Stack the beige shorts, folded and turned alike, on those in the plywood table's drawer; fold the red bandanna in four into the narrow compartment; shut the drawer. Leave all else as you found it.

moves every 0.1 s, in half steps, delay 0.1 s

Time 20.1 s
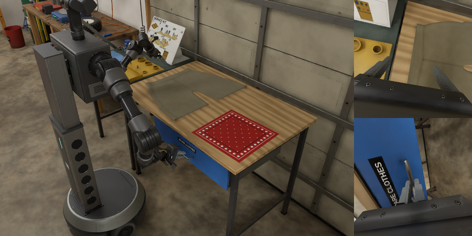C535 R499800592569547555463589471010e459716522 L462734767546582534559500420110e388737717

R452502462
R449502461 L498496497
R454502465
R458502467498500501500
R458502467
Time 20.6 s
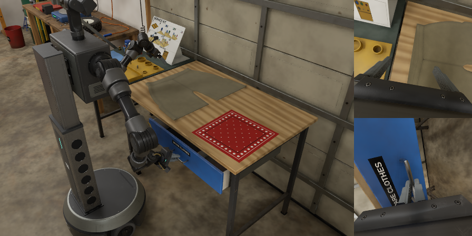C535 R489800585570546555464589471010e454716518 L462734767546582534559500420110e388737717

R456500466 L498500501
R456500466
R456500466
R456500466
R456500466
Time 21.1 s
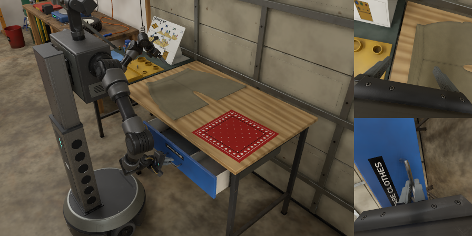C535 R480800577570546555464589471010e449715515 L462734767546582534559500420110e388737717

R457500465
R457500465
R457500465
R457500465
R457500465
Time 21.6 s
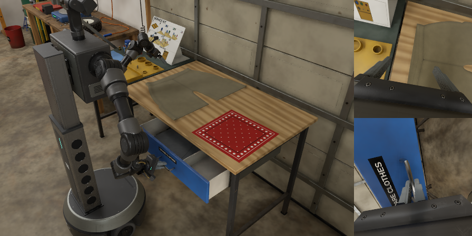C535 R471800570569547555464589471010e444715513 L462734767546582534559500420110e388737717

R457500465
R457500465
R457500465
R457500465
R456500463
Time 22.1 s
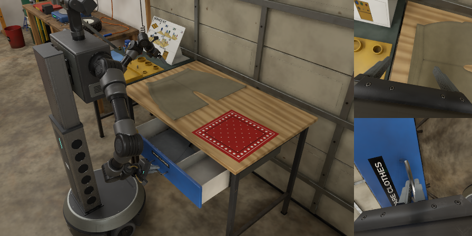C535 R461800563569546555464589471010e438715511 L462734767546582534559500420110e388737717

R458500467
R461500470
R469500474
R475500479
R483500485
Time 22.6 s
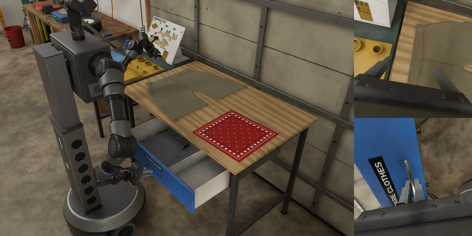C535 R453800556569546555464589471010e432716509 L462734767546582534559500420110e388737717

hold
hold
hold
Re493494495
R493500495
